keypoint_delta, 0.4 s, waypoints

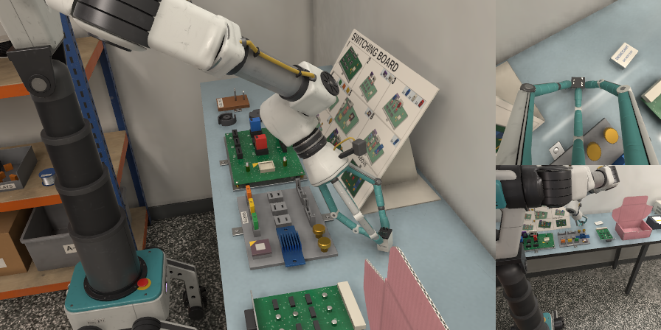R 191 600 670, 53 79 -30, -77 30 -56, 17, tips 0 -22 199, 17 11 199, -2 1 198. Base. Camera 616, -5 53 84, 100 9 0

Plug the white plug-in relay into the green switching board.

R499468503486506491509496507t500507498i492492497m505498498 B500500500
